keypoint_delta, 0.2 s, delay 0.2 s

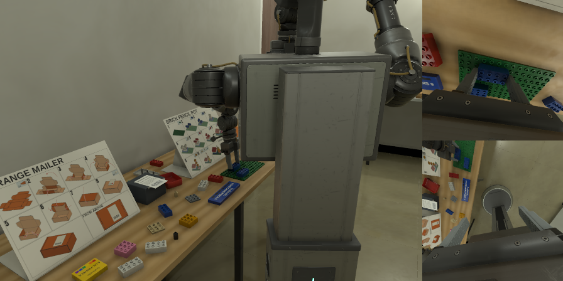R 260 147 1125, 0 100 0, 100 0 -5, 110. L 93 598 1402, 13 99 -9, 55 0 83, 62. Base. Camera 633, -1 32 95, 100 3 0

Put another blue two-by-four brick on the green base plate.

R500500502499501499499501499 L500516500494500492505500508 B500500500
